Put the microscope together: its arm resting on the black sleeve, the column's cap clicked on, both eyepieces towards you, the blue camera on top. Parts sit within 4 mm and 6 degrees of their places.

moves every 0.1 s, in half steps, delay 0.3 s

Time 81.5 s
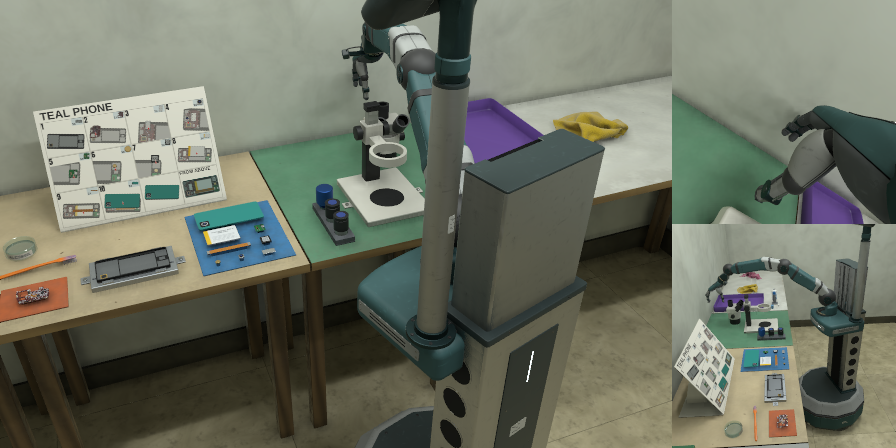C534 R516690707500600500480500598084t515497624i521596626m504596625e543633593

R572498518500512500500
R568512517500510500500
R549516512500508500500
R534514508
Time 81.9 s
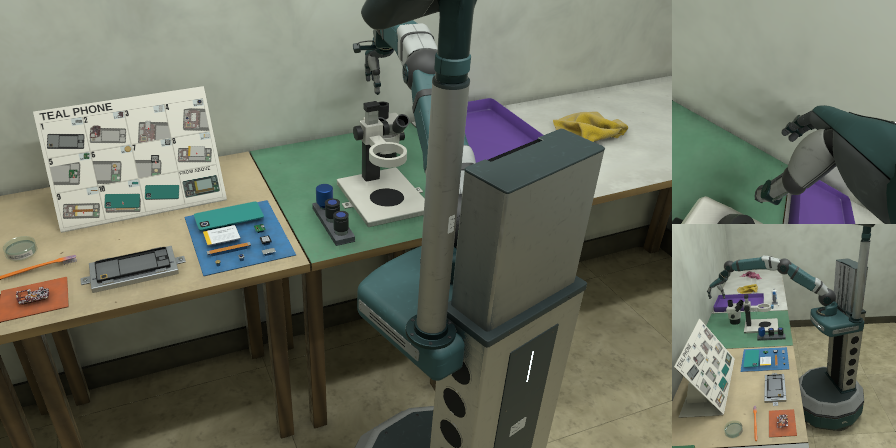C534 R526686710500600500486500599084t515497624i521596626m504596625e546634594

R517508503
hold
R504500499
hold
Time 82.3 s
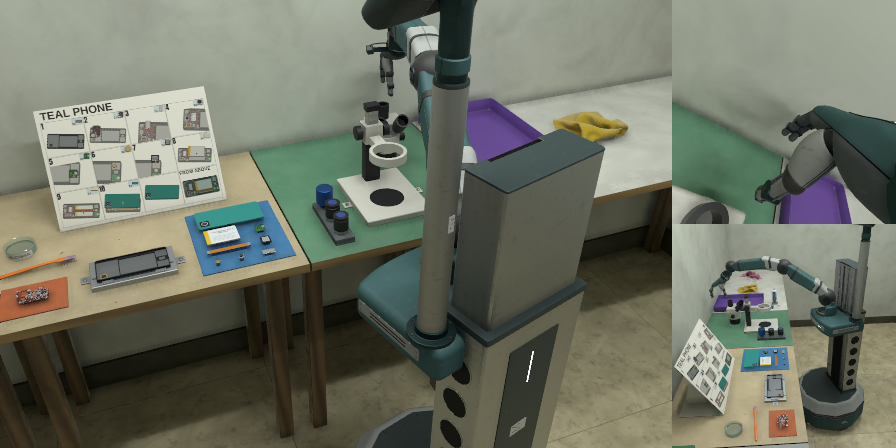C534 R535689712500600500491500600084t515497624i521596626m504596625e550635596

hold
hold
hold
R500512500
R502528500500500500500
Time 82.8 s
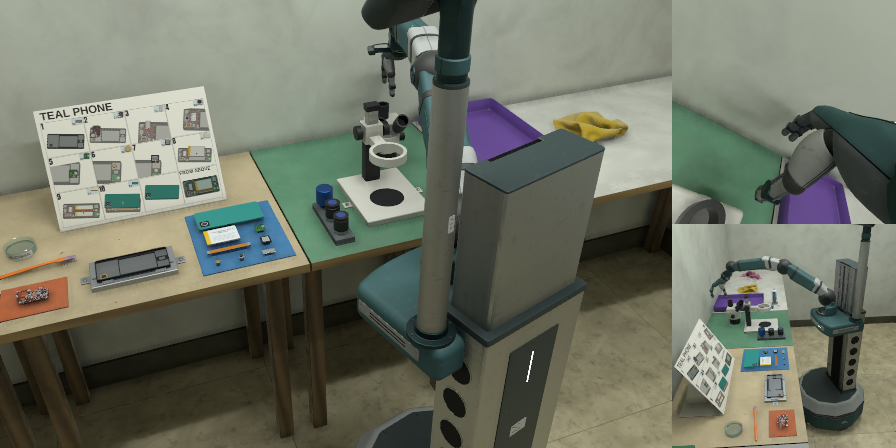C534 R536690712500600500491500600084t515497624i521596626m504596625e550635596

R502546500
R500554500
R500558498
R500552498
R503536491
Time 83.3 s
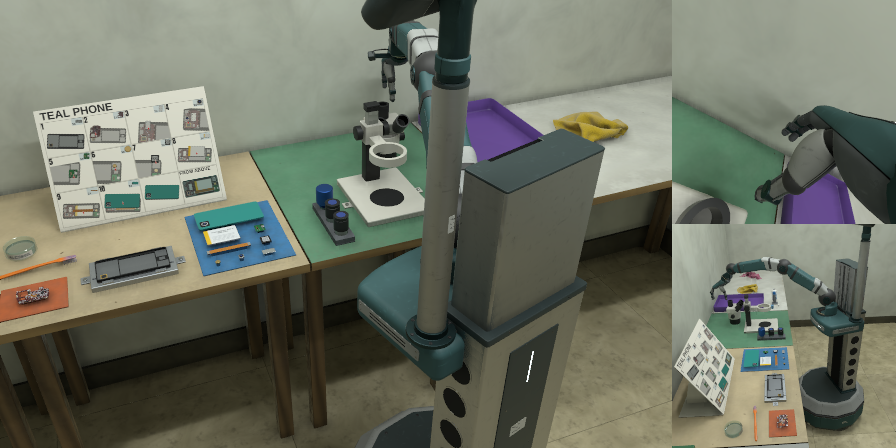C534 R536695712500600500491500600084t515497624i521596626m504596625e550636596

R504518487
R503494493
R501478504
R499466506
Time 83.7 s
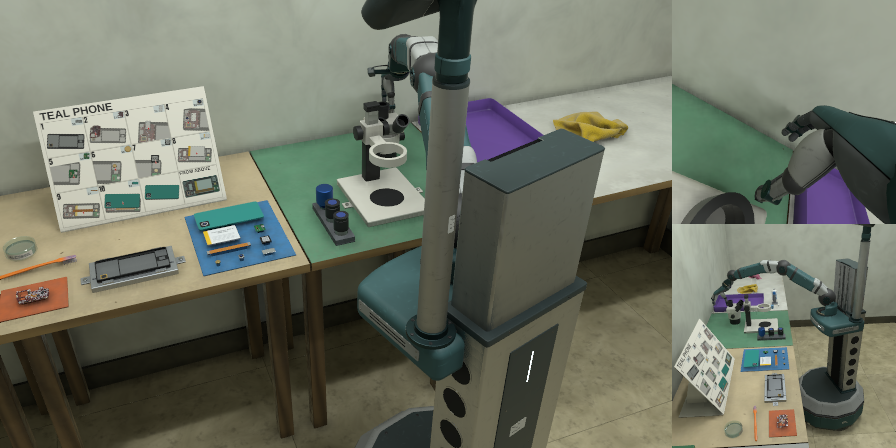C534 R536705711500600500491500600084t515497624i521596626m504596625e550637596

R498460502
R498456498
R496456499
R489450498500498500500
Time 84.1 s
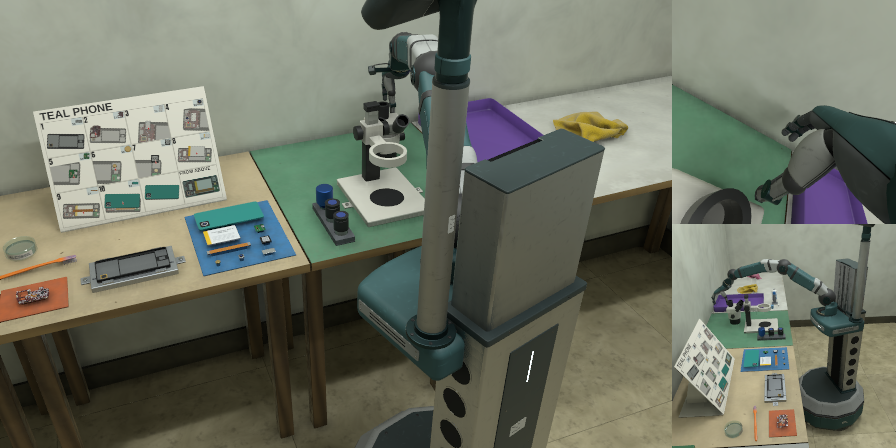C534 R537702711500600500491500600084t515497624i521596626m504596625e550636596

R481442497500496500500
R456444493500492500500
R433458489500490500500
R420490485500488500500
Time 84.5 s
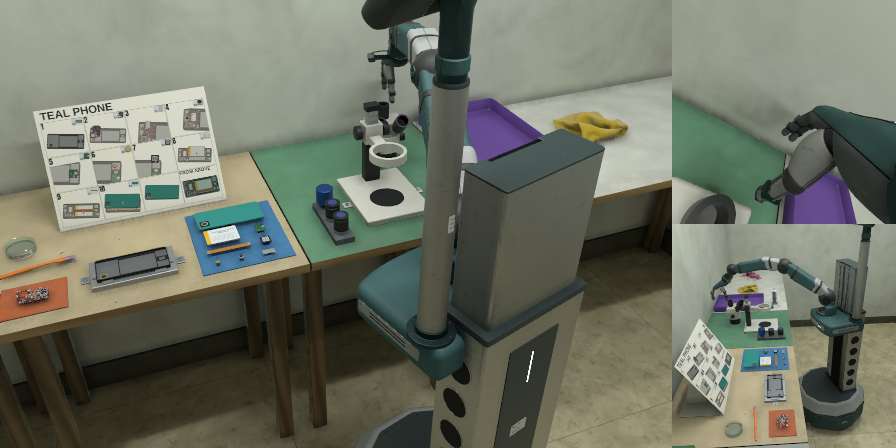C534 R535693711500600500490500600084t515497624i521596626m504596625e550634595

R427516486500490502500
R448530491500494502500
R469528495500496500500
R486516498
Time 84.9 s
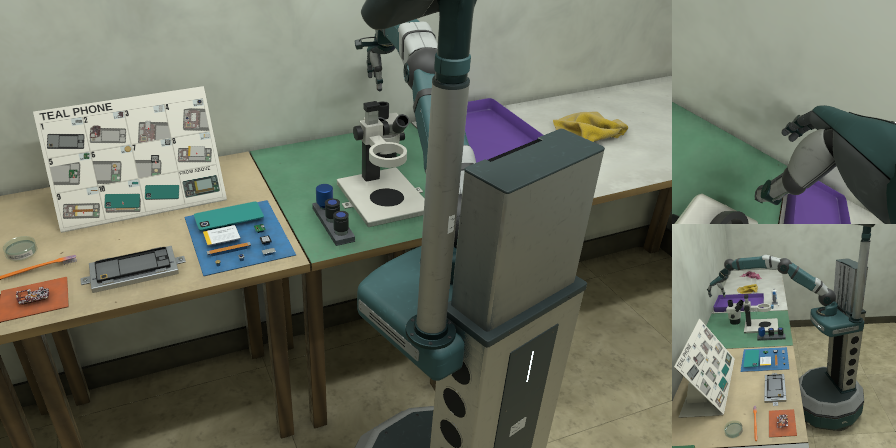C534 R524684709500600500484500599084t515497624i521596626m504596625e546633593

hold
R496500499500500500500
hold
hold
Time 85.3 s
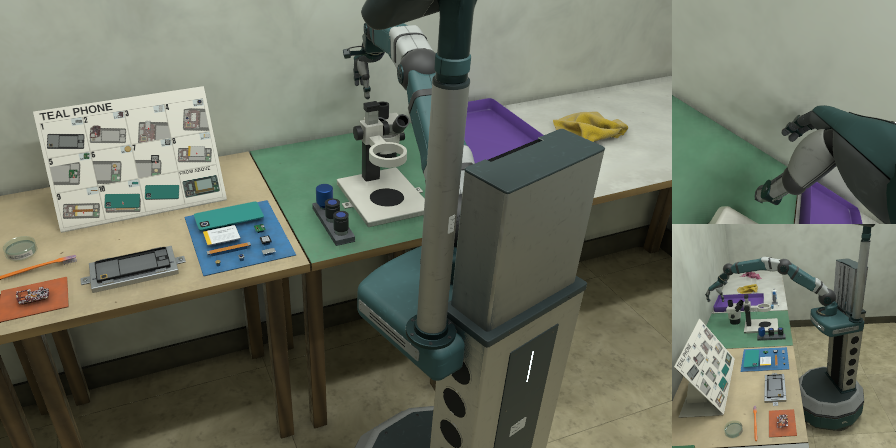C534 R516689708500600500480500598084t515497624i521596626m504596625e543633593

hold
hold
R497518496
R495538495
R495558495
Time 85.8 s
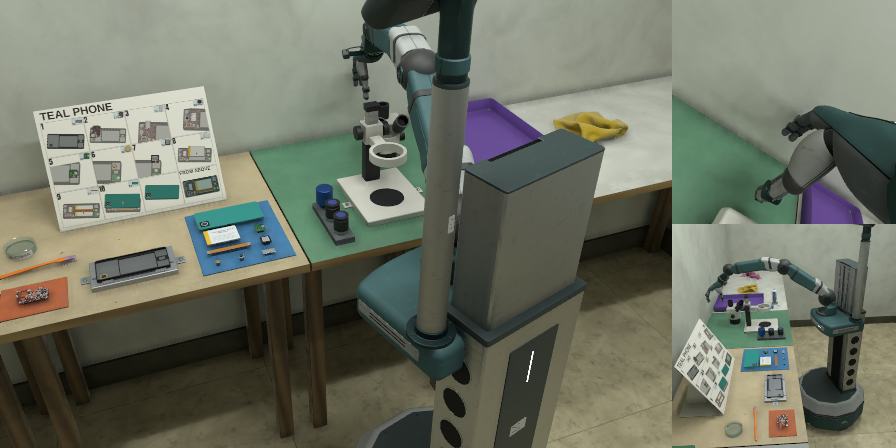C534 R516690708500600500480500598084t515497624i521596626m504596625e543633593

R500566498
R501560496
R505544495
R511524506
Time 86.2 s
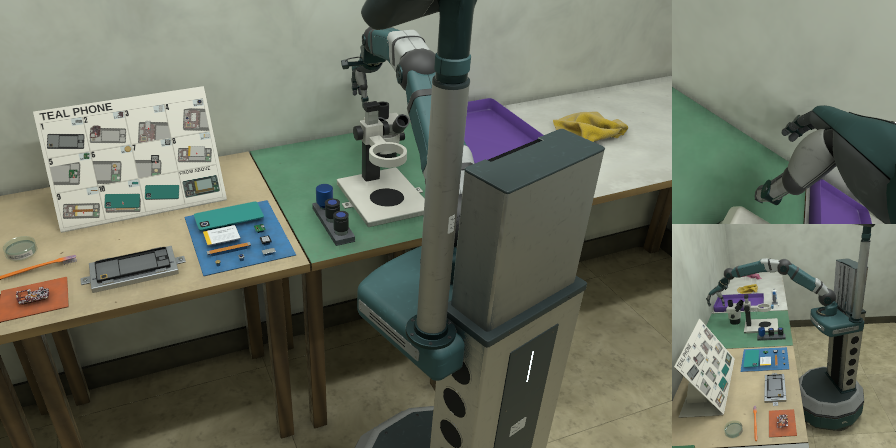C534 R515698707500600500480500598084t515497624i521596626m504596625e542633593

R520506521500504500500
R519490525
R512476520
R504464511
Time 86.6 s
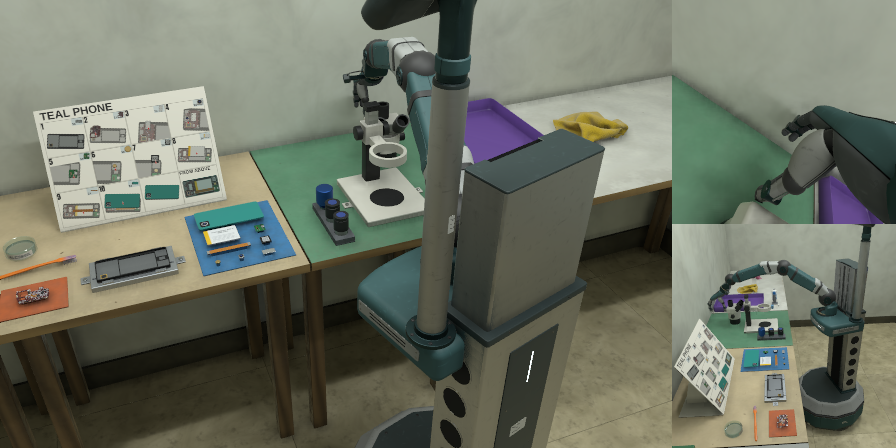C534 R517706707500600500481500598084t515497624i521596626m504596625e543635594

R501456504
R500450500
R504448497
R505438495498502500500
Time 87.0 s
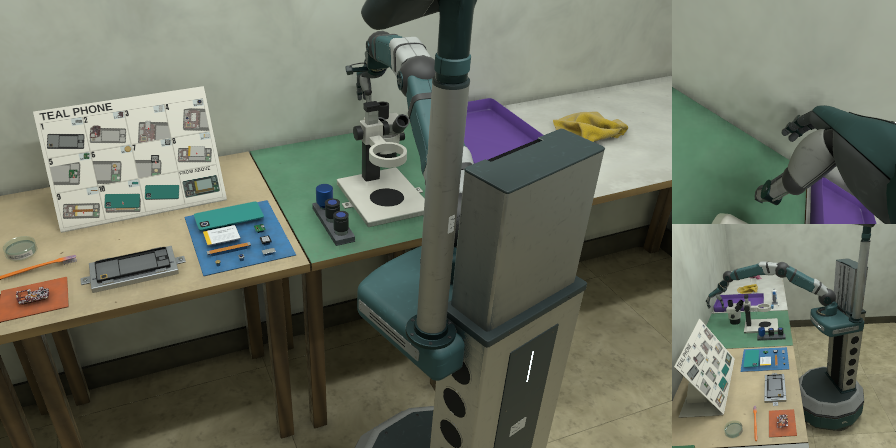C534 R519701711500600500482500598084t515497624i521596626m504596625e543638597

R511432484496504501500
R524448453496506501500
R539476422496506501500
R545504409494506501500
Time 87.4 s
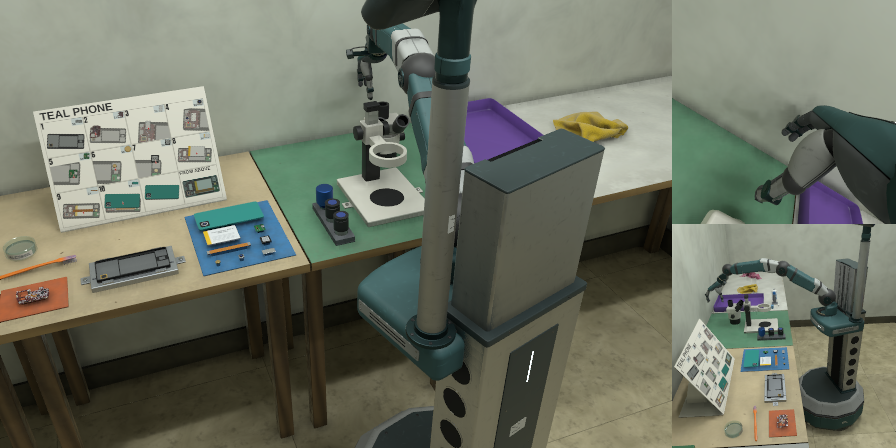C534 R519689710500600499483501599084t515497624i521596626m504596625e544637596

R540524414494506499500
R532530436
R521522458
R511512482
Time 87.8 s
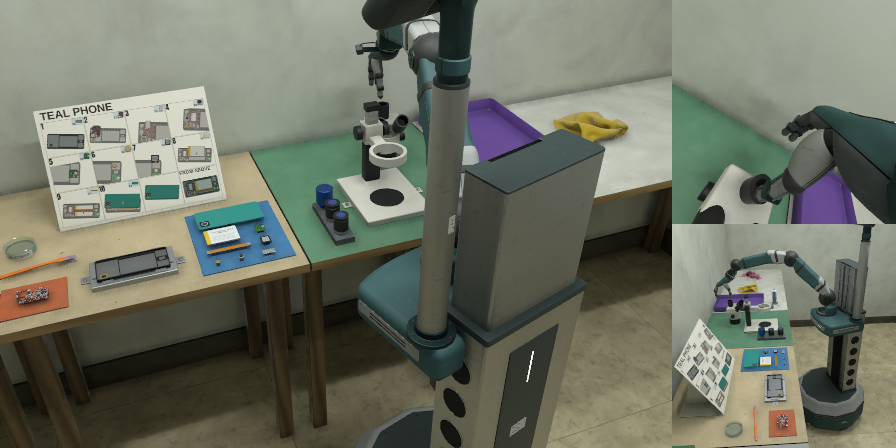C534 R527685695499600497487503599084t515497624i521596626m504596625e547622584

R505506495
R502502500498502500500
R502500500
hold
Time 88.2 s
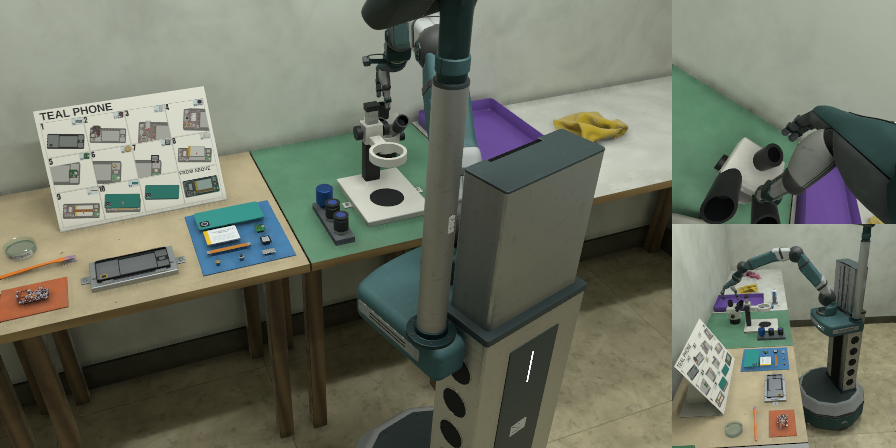C534 R531689687500600496488504599084t515497624i521596626m504596625e549615576

hold
hold
R500504498499494496500
R497508494501490494500
R496516490503484491500
